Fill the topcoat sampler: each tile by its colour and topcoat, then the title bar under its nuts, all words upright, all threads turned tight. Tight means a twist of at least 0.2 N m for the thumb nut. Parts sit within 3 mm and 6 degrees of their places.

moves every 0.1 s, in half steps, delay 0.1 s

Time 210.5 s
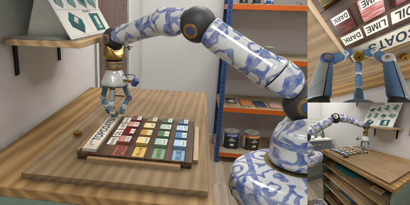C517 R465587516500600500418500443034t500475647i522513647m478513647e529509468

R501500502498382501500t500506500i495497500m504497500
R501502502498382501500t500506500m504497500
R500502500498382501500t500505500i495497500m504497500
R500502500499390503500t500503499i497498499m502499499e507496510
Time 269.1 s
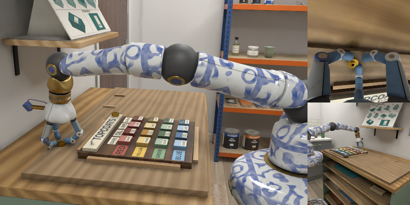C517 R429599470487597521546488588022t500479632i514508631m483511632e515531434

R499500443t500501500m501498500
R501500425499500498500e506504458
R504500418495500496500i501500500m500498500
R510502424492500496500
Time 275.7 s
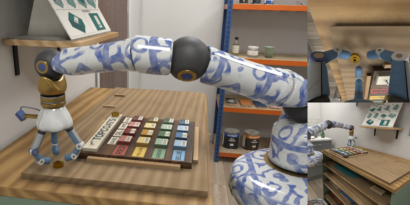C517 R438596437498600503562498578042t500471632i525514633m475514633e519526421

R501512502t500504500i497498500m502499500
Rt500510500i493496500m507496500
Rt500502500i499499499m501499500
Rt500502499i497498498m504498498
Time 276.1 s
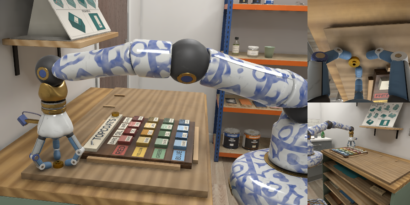C517 R438599437498600503564498577036t500475632i522513633m477514632e519527421

Rt500502499i496498498m504497498
hold
R500500500i497498499m503498499
Rt500503499i498499499m503498499
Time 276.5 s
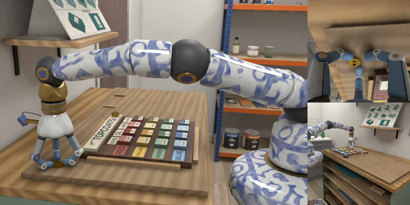C517 R438600437498600503564498577028t500478632i518511631m481512631e519527421

hold
Ri498499500m503497499
R500498500t500503499
R500496500
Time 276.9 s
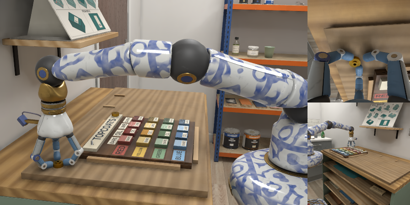C517 R438600437498600503564498577026t500478632i516509630m481512631e518527421

R500494500t500504499i499499500m503496498
R500492500
hold
hold
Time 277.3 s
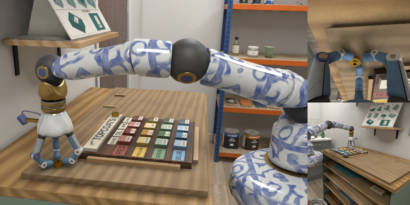C517 R438599437498600503564498577025t500479633i515509630m481512632e519527421

hold
R500498500
R501496502503500501500
R499496503511500502500e506504479
R498496504518500505500
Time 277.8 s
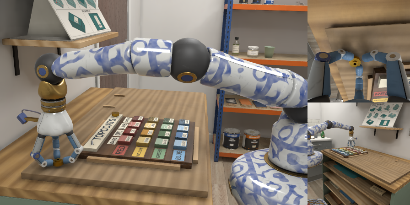C517 R438598438498600505564497577024t500479633i515508630m481512632e519526421

R496494505525500510500
R497492507532500512500
R497492507537500512500t500504498m503495498
R494492506538500513500
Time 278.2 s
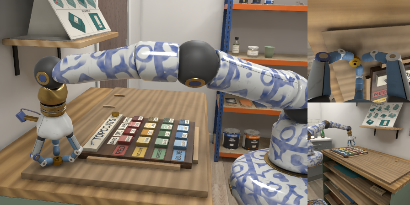C517 R437597439491596525565487575024t500479633i515508630m481512632e522526412

R494492506538500513500
R496494505538500513500
R496494505540498514500
R496496505540498514500
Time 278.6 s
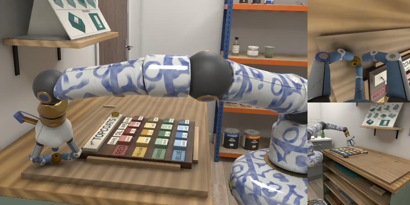C517 R436595441482585550567473570024t500479633i515508630m481512632e526531400

R496496505539500515500
R496498505538500513500
R498498504538500513500
R498498504535500513500
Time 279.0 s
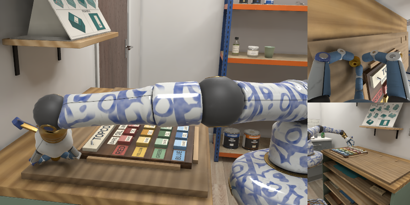C517 R435594443474565571570462561024t500479633i515508630m481512632e531540390

R497498502528500510500
R497500502522500507500
R499502503515500504500
hold
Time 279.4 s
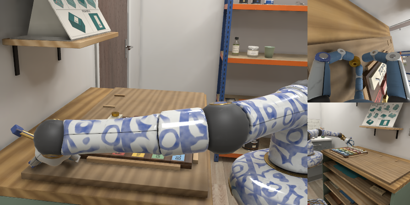C517 R434593443470549582573456553024t500479633i515508630m481512632e533551386

R500500500503500501500
hold
hold
hold
R501504502m503495498
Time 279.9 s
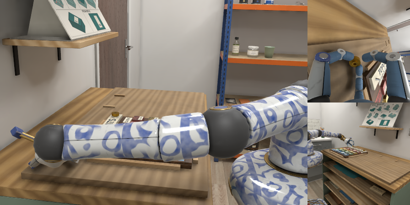C517 R434593443469547583573455552024t500479633i515508630m481512632e533553386

R501506502498500501500t500503498m502495498
R500506500497500499500i501501500m502495499
R500504500494500499500
R502504499492500498500m502496499
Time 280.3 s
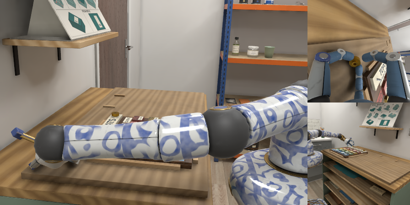C517 R434594444469548582573456552025t500479633i515509630m481512632e533553386

R501504497489500495500i501500501
R502504496487500494500e496486505
R501504494487500494500
R503506493487500494500t500502499
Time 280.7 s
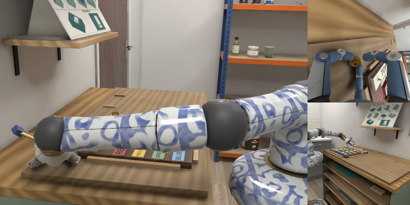C517 R434595443471555578572459556025t500479632i516509631m481513633e532550387

R503506493485500496500
R503506493484500494500
R501506494486500493500
R499504496489500495500
